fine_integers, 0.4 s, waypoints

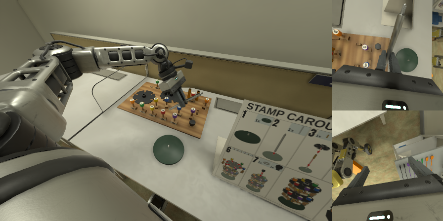R 57 -571 282, 0 0 -100, 0 -100 0, 110. L 450 165 171, 0 -57 -82, -100 1 -1, 11. Base. Head 31 45. Camera 110 43 477, 61 37 -70, 52 -85 0
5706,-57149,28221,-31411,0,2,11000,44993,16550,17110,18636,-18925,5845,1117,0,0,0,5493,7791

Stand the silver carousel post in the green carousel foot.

5707,-57157,28214,-31415,0,2,11000,36027,15918,16174,15072,-16350,8706,15,-2,1,0,5473,7791
